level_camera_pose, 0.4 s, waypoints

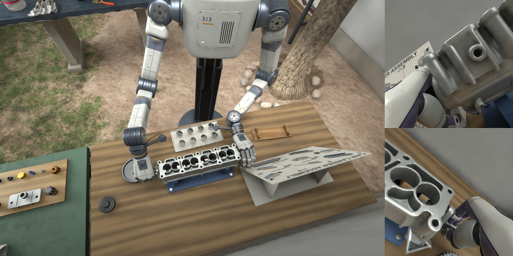R -173 861 238, 0 100 0, 24 0 -97, 0, tips 17 44 123, 22 53 126, 7 46 124, -12 47 122, -27 50 110. L 247 887 309, 12 67 -73, -20 74 64, 44, tips 15 -18 124, 21 -76 125, 4 -76 125, -12 -77 122, -27 -79 109. Base. Camera 950, 1 87 49, 100 -1 0
R457715310500600500524500403000t500500500i500500500m500500500r500500500l500500500 L562722327512567427480574564044t500500500i500500500m500500500r500500500l500500500 B500500500

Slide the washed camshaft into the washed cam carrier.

R456714310500600500524500403000t502531482i496477489m498493495 L562721328512567427480574564038t500495500i500504500m500505500r500505500l500504500
